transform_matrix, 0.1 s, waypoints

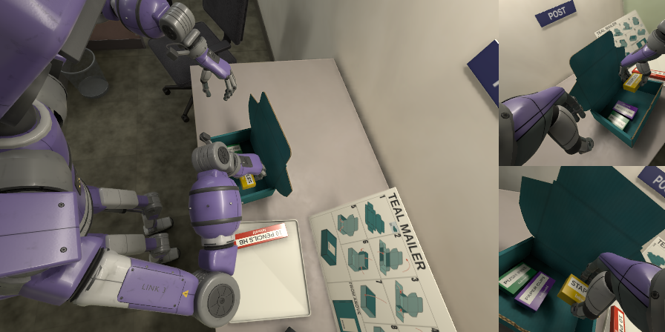R 464 -57 113, 0 0 -100, 100 -2 0, 38, tips 15 21 125, 21 73 125, 4 74 125, -13 73 122. L 450 194 206, -8 -16 -98, -91 43 0, 40, tips 16 -19 124, 21 -74 125, 4 -74 125, -13 -75 122. Base. Camera 318 -316 810, 22 36 -91, 94 -34 9
right matrix: 0.016 1.000 -0.003 0.464 1.000 -0.016 0.002 -0.057 0.002 -0.003 -1.000 0.113; gripper: 0.038; thumb: 0.015 0.021 0.125; index: 0.021 0.073 0.125; middle: 0.004 0.074 0.125; ring: -0.013 0.073 0.122
left matrix: -0.418 -0.905 -0.077 0.450 -0.892 0.425 -0.157 0.194 0.175 0.004 -0.985 0.206; gripper: 0.040; thumb: 0.016 -0.019 0.124; index: 0.021 -0.074 0.125; middle: 0.004 -0.074 0.125; ring: -0.013 -0.075 0.122
base: 0.000 0.000 0.000

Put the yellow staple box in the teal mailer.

right matrix: 0.016 1.000 -0.003 0.465 1.000 -0.016 0.002 -0.057 0.002 -0.003 -1.000 0.036; gripper: 0.023; thumb: 0.015 0.039 0.121; index: 0.021 0.062 0.123; middle: 0.004 0.069 0.124; ring: -0.012 0.071 0.121
left matrix: -0.418 -0.905 -0.077 0.449 -0.892 0.425 -0.157 0.193 0.175 0.004 -0.985 0.205; thumb: 0.015 -0.020 0.124; index: 0.021 -0.075 0.125; middle: 0.004 -0.075 0.125
base: 0.000 0.000 -0.001
